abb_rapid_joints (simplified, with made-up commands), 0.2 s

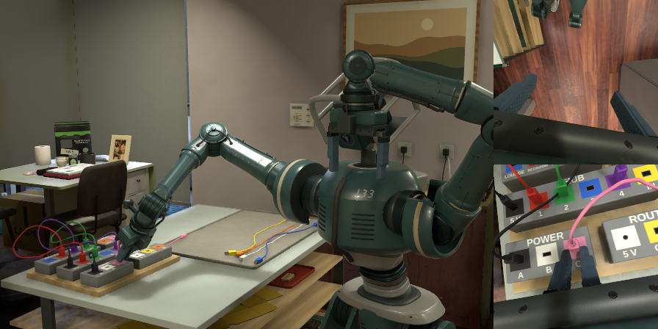R joints -28 121 0 103 -108 63 109, 426 -576 73, 15 -58 -80, -96 -27 1, 14. L joints 163 37 -115 96 -33 108 -125, 305 178 412, 0 0 -100, 0 100 0, 110. Torso joints 370. Base. Camera 1267 925 633, -65 -74 -17, -75 67 -1
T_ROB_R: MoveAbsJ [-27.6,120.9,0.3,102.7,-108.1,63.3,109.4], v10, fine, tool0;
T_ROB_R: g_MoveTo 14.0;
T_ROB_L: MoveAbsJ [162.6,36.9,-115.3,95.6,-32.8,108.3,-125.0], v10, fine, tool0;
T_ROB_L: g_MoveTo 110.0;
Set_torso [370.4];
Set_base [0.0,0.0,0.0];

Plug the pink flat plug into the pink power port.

T_ROB_R: MoveAbsJ [-27.3,120.9,0.1,103.0,-108.7,63.3,109.9], v20, fine, tool0;
T_ROB_R: g_MoveTo 29.0;
T_ROB_L: MoveAbsJ [162.6,37.0,-115.4,95.7,-32.9,108.2,-124.9], v10, fine, tool0;
Set_base [-0.1,0.0,0.0];
